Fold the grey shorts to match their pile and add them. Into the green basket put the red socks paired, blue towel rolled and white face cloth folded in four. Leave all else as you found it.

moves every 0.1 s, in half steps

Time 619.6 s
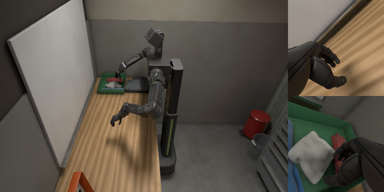C536 R434781716504600494428507569045t512511605i518568605m503568605r490568602l477570592e515707730 L453771526501600500600499502030t513482604i517439605m503439605r489439602l477438592e520692476

R512494492492518490500
R510496492494514492500
R508498496496510494500
hold
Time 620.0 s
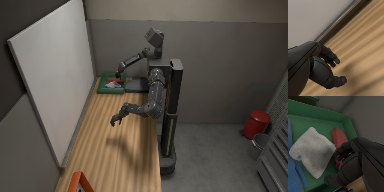C536 R436780715508599491434512574045t512511605i518568605m503568605r490568602l477570592e515708729 L452771526501600500600499502030t513482604i517439605m503439605r489439602l477438592e520692476

hold
hold
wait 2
R496504496502502502500t501502500i500499500r500497500l500497500
R488510492504506504500t501510499i499495500m500497500
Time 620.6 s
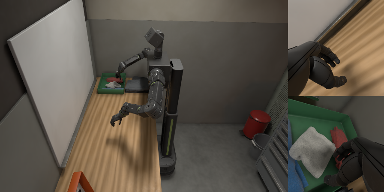C536 R436781715508599491435512575043t513512605i518568605m503568605r490567602l477569592e514708729 L453771526501600500600499502030t513482604i517439605m503439605r489439602l477438592e520692476

R480518489508510506500t500502500i500498500m500498500r500498500l500498500
R474526487510512506500t500507499i500496499m500497499l500499500
R473532485510512508500t500497500i500500499m500499500
R475534485510512508500i500501500
